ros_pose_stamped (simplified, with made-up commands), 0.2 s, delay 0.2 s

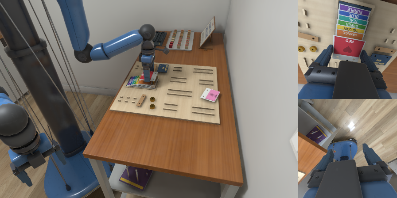R 474 -166 90, 0 0 -100, 0 -100 0, 94. L 268 436 71, 0 0 -100, -58 81 0, 89. Base. Camera 940 -117 626, -60 48 -64, 66 75 -5
right_pose: {position: {x: 0.4742, y: -0.1659, z: 0.0902}, orientation: {x: 1.000, y: 0.000, z: 0.000, w: 0.000}}
right_gripper: {position: 0.0940}
left_pose: {position: {x: 0.2684, y: 0.4364, z: 0.0707}, orientation: {x: -0.307, y: 0.952, z: -0.002, w: 0.001}}
left_gripper: {position: 0.0891}
base: {forward: 0.0000, left: 0.0000, turn_left: 0.000}

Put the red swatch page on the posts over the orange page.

right_pose: {position: {x: 0.4743, y: -0.1658, z: 0.0901}, orientation: {x: 1.000, y: 0.000, z: 0.000, w: 0.000}}
left_pose: {position: {x: 0.2681, y: 0.4360, z: 0.0618}, orientation: {x: -0.307, y: 0.952, z: -0.002, w: 0.001}}
left_gripper: {position: 0.0853}
base: {forward: -0.0001, left: 0.0000, turn_left: 0.000}
